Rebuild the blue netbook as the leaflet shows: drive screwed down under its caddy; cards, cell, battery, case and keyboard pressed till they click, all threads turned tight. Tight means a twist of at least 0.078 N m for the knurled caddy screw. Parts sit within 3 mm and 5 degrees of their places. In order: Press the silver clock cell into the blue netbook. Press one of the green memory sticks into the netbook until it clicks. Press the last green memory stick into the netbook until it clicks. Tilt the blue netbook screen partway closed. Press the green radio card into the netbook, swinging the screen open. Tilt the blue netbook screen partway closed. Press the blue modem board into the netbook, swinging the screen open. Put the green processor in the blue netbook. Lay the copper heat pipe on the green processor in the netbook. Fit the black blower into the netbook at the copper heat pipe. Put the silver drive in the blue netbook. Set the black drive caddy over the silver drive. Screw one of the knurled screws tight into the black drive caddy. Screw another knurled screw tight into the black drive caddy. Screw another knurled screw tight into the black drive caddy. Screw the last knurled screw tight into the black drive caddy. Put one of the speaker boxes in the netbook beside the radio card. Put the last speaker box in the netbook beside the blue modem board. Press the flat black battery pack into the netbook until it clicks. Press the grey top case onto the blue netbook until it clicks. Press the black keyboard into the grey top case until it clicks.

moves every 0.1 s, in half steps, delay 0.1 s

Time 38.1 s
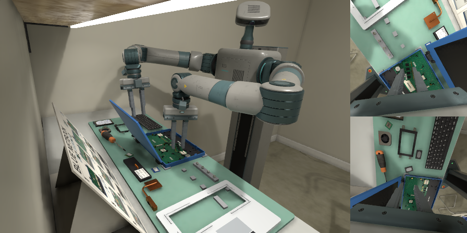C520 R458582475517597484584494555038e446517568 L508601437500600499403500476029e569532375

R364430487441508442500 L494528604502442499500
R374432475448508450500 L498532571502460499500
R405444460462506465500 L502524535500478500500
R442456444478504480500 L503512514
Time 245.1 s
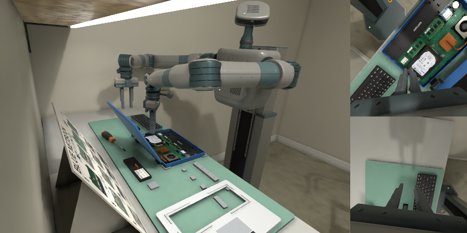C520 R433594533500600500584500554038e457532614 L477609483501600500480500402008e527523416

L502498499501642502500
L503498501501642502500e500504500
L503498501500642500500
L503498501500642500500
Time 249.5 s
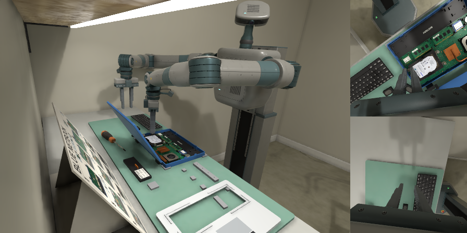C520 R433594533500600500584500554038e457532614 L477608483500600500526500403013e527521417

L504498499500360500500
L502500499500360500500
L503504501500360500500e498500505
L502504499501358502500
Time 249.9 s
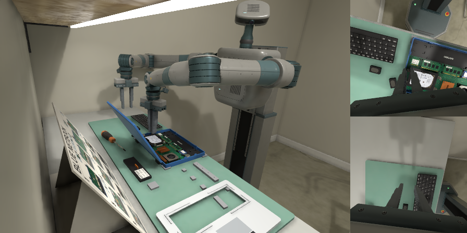C520 R433594533500600500584500554038e457531614 L477608483500600500589500455013e527520417

L502502499501358502500
L502498499501388502500e500500500
L504498499500434500500
hold
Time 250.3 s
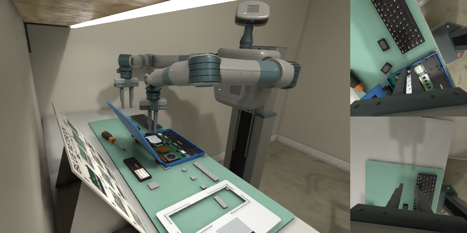C520 R433594533500600500584500554038e457532614 L477609483500600500596500529013e527520417

hold
hold
L503498501500508500487
L503498501500548500500
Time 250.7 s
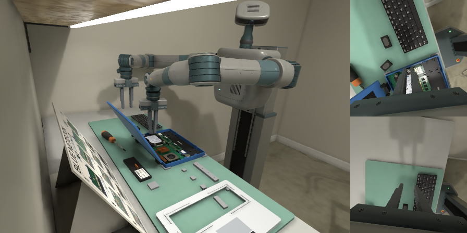C520 R433594533500600500584500554038e457532614 L477609483500600500594500535013e526520417

L503498501500592500500e500506500
L503498501502626499500
L503498501502638499500e500504500
L503498501502640499500
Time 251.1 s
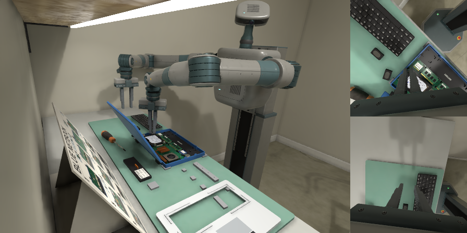C520 R433594533500600500584500554038e457532614 L477609483500600500598500482008e526520417

L503498501501640502500
L503498501501640502500e501508497
L504498501500642500500
L504498501500642500500
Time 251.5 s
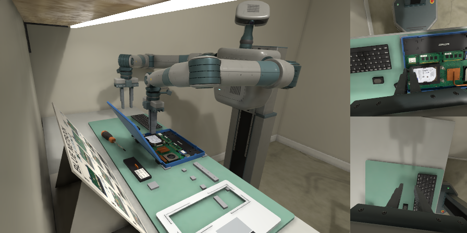C520 R433594533500600500584500554038e457532614 L477609483500600500552500414008e527521417

L504498501500642500500e500508500
L504498501500640500500
L504498501500640500500
L504498501500640500500e500506500
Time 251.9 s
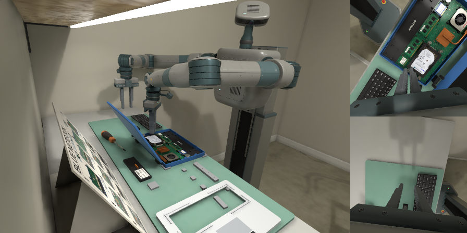C520 R433594533500600500584500554038e457532614 L477609483500600500470500405008e527522417

L504498501500642500500
L504498501500642500500
L504498499500642500500e496504506
Re499502496 L504498499500640500500
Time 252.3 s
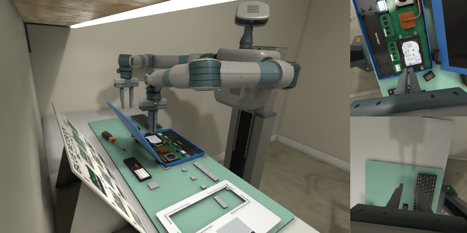C520 R433594533500600500584500554038e457532614 L477609483500600500409500460008e527523416

L504498499500640500500
L502498499500640500500
L502498499500642500500e499502503
L502498499500642500500
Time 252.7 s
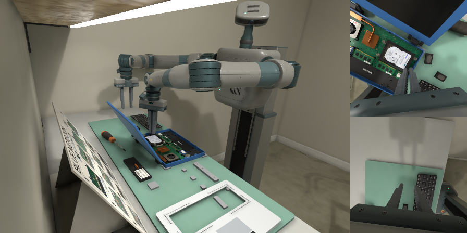C520 R433594533500600500584500554038e457532614 L477609483500600500409500541008e527523416

L502498499500642500500
L502498499500640500500
L502498499501640502500e500504500
L502498499501642502500
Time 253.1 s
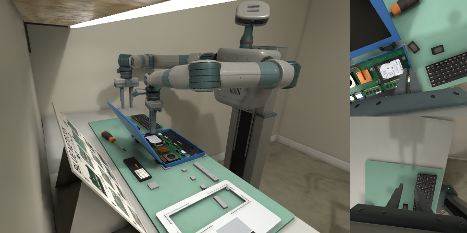C520 R433594533500600500584500554038e457532614 L477609483501600500471500596008e527524416

L502498499501642502500
L502498499500642500500e501502502
L502498499500632500500
L503498501500594500500
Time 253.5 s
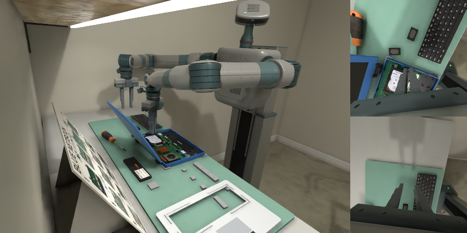C520 R433594533500600500584500554038e457532614 L477609483500600500553500585008e527524416

hold
hold
hold
hold
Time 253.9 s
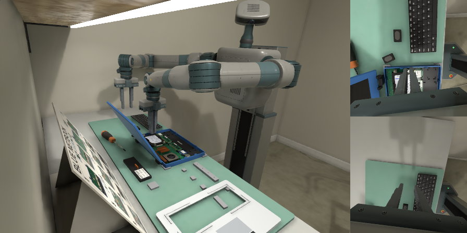C520 R433594533500600500584500554038e457532614 L477609483500600500576500565008e527524416

L502494499501454502510
L502492499501406502505e499494503
L502490499500372500500
L504494499500362500500
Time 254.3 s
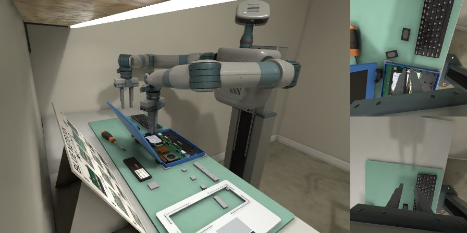C520 R433594533500600500584500554038e457532614 L477609483500600500551500586013e527524416

L504496499500360500500
L504498499500358500500e499496503
L504500499500358500500
L502498499500358500500
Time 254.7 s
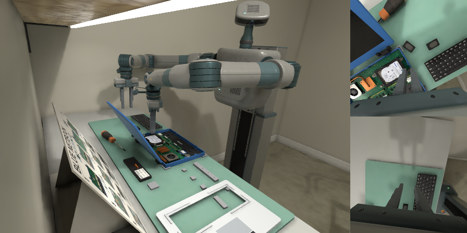C520 R433594533500600500584500554038e457532614 L477608483500600500460500592013e527523416

L503498501500360500500
L503498501500360500500e499498503
L503498501500360500500
L502498499500358500500
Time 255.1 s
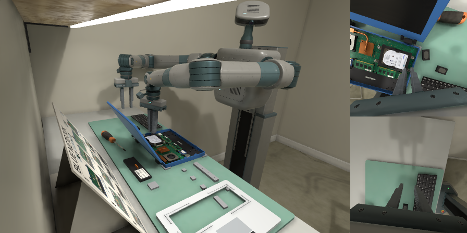C520 R433594533500600500584500554038e457532614 L477608483500600500409500541013e527523416

L504498499500358500500e499498503
L504498499500358500500
L504498499500360500500
L503498501500360500500e498494505
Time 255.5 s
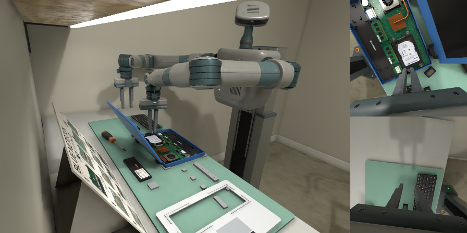C520 R433594533500600500584500554038e457532614 L477608483500600500409500458013e527522416

L502498499500360500500
L502498499500358500500
L504498499500358500500
L504498499500358500500e499498503
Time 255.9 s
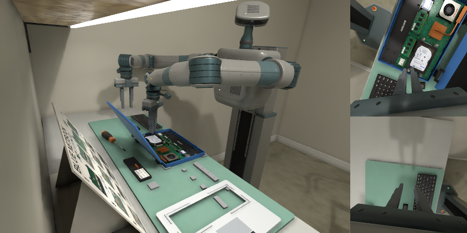C520 R433594533500600500584500554038e457532614 L477608483500600500482500402013e527521417

L504498499500360500500
L502498499500360500500e498492505
L503498501502360499500
L503498501500358500500
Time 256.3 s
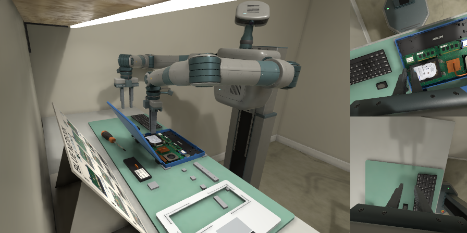C520 R433594533500600500584500554038e457532614 L477608483500600499553500415013e527520417

L502498499500358500500e499498503
L502500499500358500500
L502502499501360502500e498492505
L504506501501368502500
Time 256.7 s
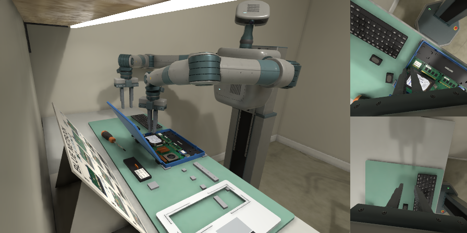C520 R433594533500600500584500554038e457532614 L477608483500600500599500484013e526519417

L504504499500406500500
L502502499500450500500
L502500499
hold
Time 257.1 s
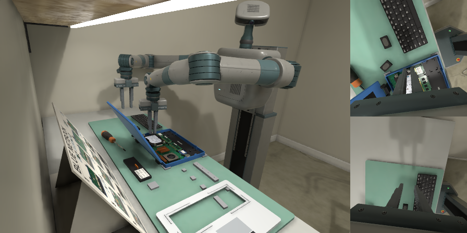C520 R433594533500600500584500554038e457532614 L477609483500600500594500535013e526518418

hold
L503498501501548502487
L502498499500594500500e500504500
L504498499500630500500
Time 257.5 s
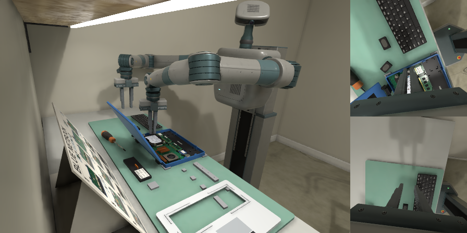C520 R433594533500600500584500554038e457532614 L477609483500600500598500522009e526519418

L504498499500638500500
L502498499500642500500e501510497
L502498499500642500500
L502498499500642500500
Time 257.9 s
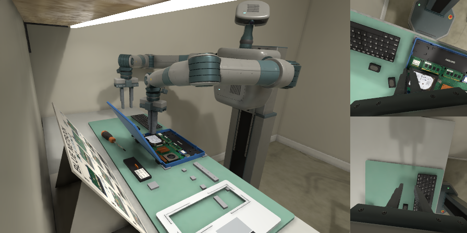C520 R433594533500600500584500554038e457532614 L477609483500600500582500443008e527520417

L502498499500640500500e500506500
L502498499500640500500
L502498499500640500500
L502498499500642500500
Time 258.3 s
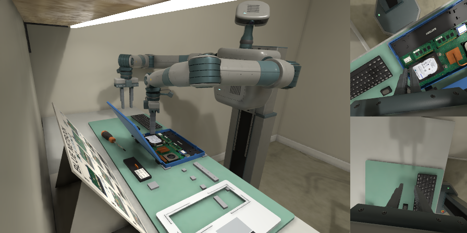C520 R433594533500600500584500554038e457532614 L477609483500600500512500401008e527521417

L503498501500642500500e499504503
L503498501500642500500
L503498501501640502500
L503498501501640502500e500504500
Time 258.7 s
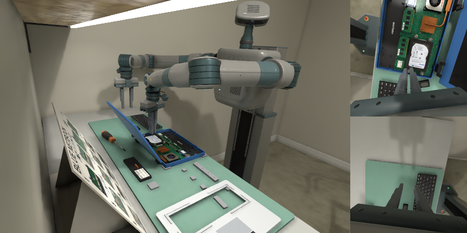C520 R433594533500600500584500554038e457532614 L477610483500600500433500426008e527522417

L503498501501640502500
L503498501500642500500
L503496501500642500500
L504496501500642500500e500504500
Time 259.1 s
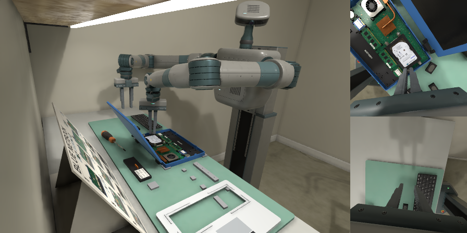C520 R433594533500600500584500554038e457532614 L477610483500600500400500501008e527522417

L504496501500642500500
L504496501500642500500
L504498499500486500500e500504500
hold
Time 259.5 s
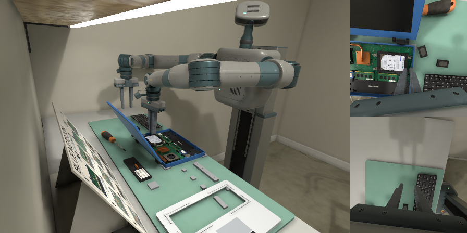C520 R433594533500600500584500554038e457532614 L477610483500600499432501574009e527523417

L502498499
hold
hold
L501498497500540500500
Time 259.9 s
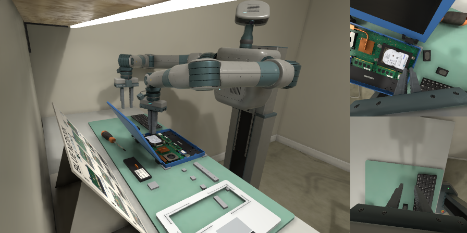C520 R433594533500600500584500554038e457532614 L477610483500600500411500546008e527523417

L501496497500586500500
L501496497500618500500e499504503
L501496497501628502500
L502496499501630502500
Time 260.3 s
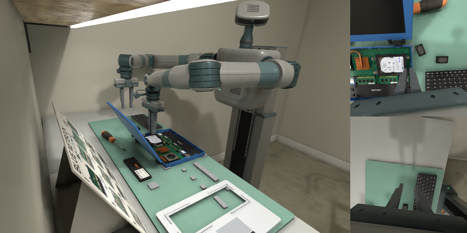C520 R433594533500600500584500554038e457532614 L477610483500600500443501582009e527524417

L504496499500630500500e500504500
L504496501500630500500
L504498499500630500500e499496503
L504498499500630500500
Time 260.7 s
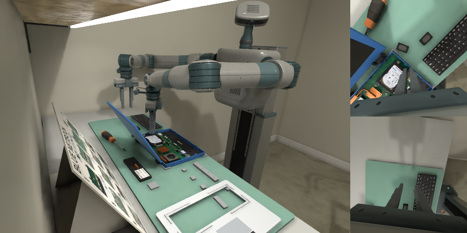C520 R433594533500600500584500554038e457532614 L477609483500600500517500599009e527524416

L504498499500624500500
L504498499498588501500
hold
hold
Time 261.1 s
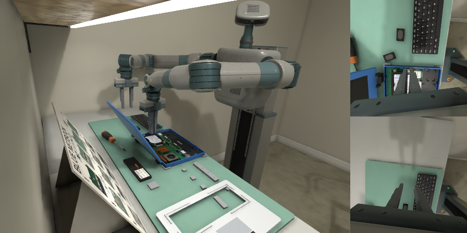C520 R433594533500600500584500554038e457532614 L477609483500600500573500569009e527524416

L502498499500504500500
hold
hold
L502498499500500500510
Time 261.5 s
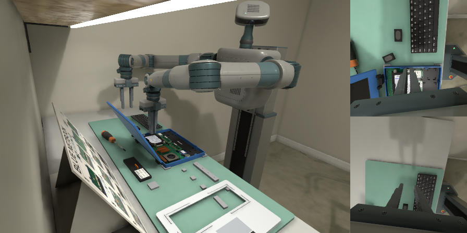C520 R433594533500600500584500554038e457532614 L477609483500600500575500567008e527524416

L502498499500500500503
L498494494
L499478496
L506458492501494502500
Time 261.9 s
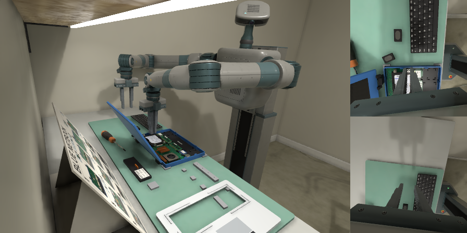C520 R433594533500600500584500554038e457532614 L477609483501600500575500566011e527524416

L517448464501470502500
R506496498500502500495 L532456429500442500500e540466439
R512500481500512500500 L547470392500412500500e559472415
R523504458500528500500 L556482370500392500509e578478398
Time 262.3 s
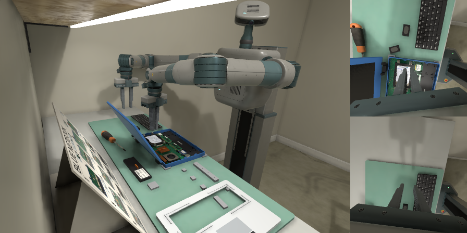C520 R434594533500600500585500553033e457532614 L480602475500600500559500581011e530520411

R538508429500548500500 L562492357502380499500e590488394
R549512406500564500500 L562496353502376499500e597490397
R559516390500574500500 L562498353499376498500
R562518382500580500500 L560498353499376498500
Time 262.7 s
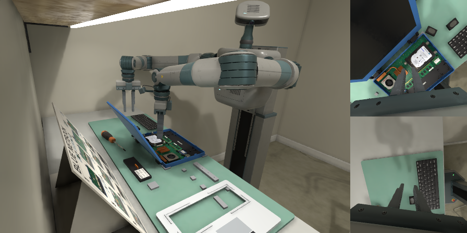C520 R440596520500600500596500526033e453534606 L490600451499600501492499600020e546516392

R564518382500582500500 L558498352499374498500
R562518382500582500500 L553498350499374498500e605494431
R561524385500580500500 L546498348499372498500
R557532393498576501500 L539498346499372498500
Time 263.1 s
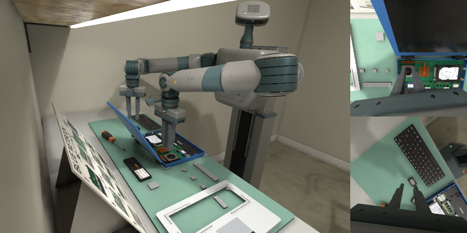C520 R450600500500600501598500478033e448538587 L499600425500600501426500567020e565515378

R545536416499560503500 L528498346499374498500
R531534444499542503500 L517498345497374499500e568504470
R518524472 L501498347497378499500e546500481
L488500352497384499500e520506491
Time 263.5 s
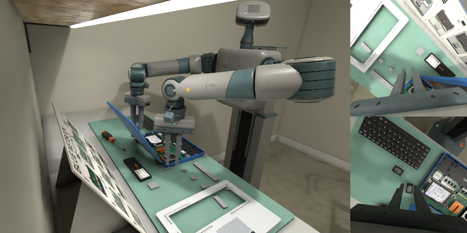C520 R457606486499600501585501447033e447543570 L504600398500600501400500497020e581516370

R502502499 L479500376498406501500e504506499
L480500407498430501500
L487500445498460501500
hold
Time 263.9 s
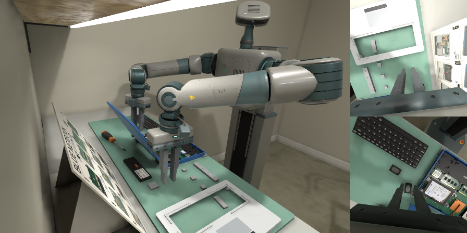C520 R458607485499600501584501445033e448544569 L501601377500600501416501445020e584516368

hold
hold
hold
hold
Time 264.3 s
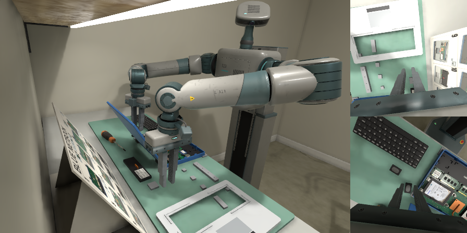C520 R458607485499600500584501445033e448544569 L500601375500600501419500441020e584516369

R501500502 L499498504
R499500504 L498498505
hold
hold
hold
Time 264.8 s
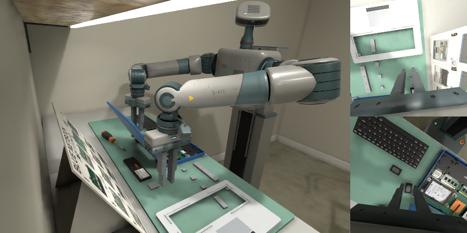C520 R458607485499600500584501445033e448544569 L500601376500600500419500442020e583516369

hold
R502510499500502500500
R502524499
R503532501
R503532501
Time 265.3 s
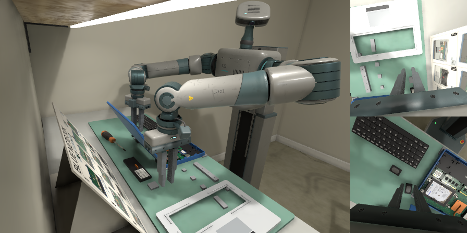C520 R458609485499600501583501445033e448545569 L500601376500600500419500442020e583516369

R503520501e502506499
hold
hold
hold
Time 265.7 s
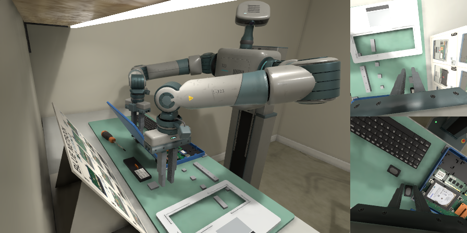C520 R458613485500600501583501445033e448547569 L500601376500600500419500442020e583516369

hold
R503498501500500500467
hold
hold
hold
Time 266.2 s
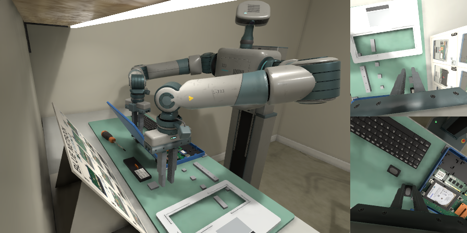C520 R458613485500600500583501445025e448547569 L500601376500600500419500442020e583516369

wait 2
R501480502
R503460501
R510444503500494500500
R524444506500482500500
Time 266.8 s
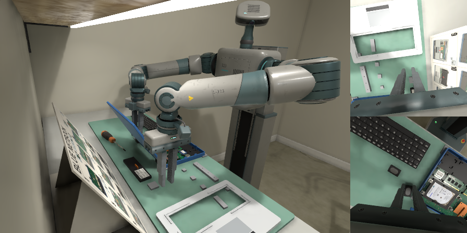C520 R458610485499600500583501445025e448546569 L500601376500600500419500442020e583516369

R553452513500452500500
R586464520499424498500
R612478528501400497500
R623490530501390497500
